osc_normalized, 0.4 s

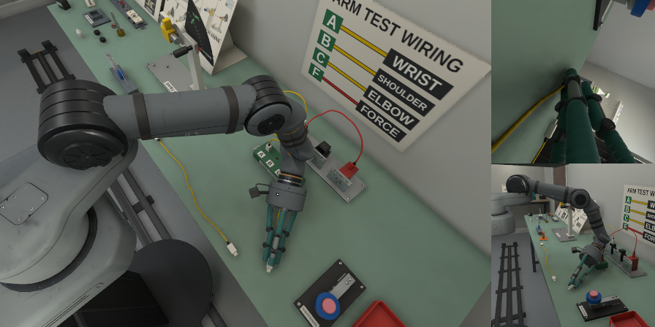R 354 -249 21, -75 -50 -43, 30 -84 45, 19. Base. Camera 231 -270 706, 33 36 -87, 75 -67 1

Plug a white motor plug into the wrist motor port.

[-0.002, -0.004, 0.116, 0.000, 0.000, 0.000, 1.00, 0.000, 0.000, 0.000]
